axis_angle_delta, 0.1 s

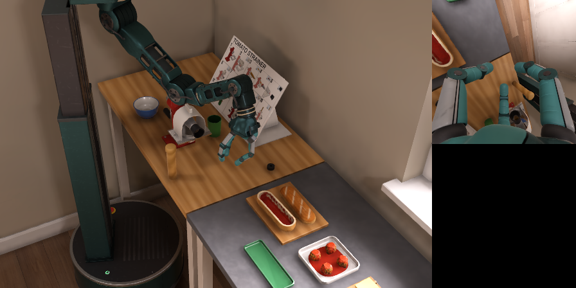R 426 -434 1089, -43 -21 -88, -83 47 29, 46, tips 0 -31 152, 27 16 153, -27 16 152. Base. Camera 235 -1883 2335, 8 77 -63, 100 -10 0

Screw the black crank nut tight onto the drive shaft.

position: -0.1 0.0 0.1; rotation: -0.88 -0.48 -0.03 0.1; gripper: 4.6; thumb: 0.0 0.0 0.0; index: 0.0 0.0 0.0; middle: 0.0 0.0 0.0
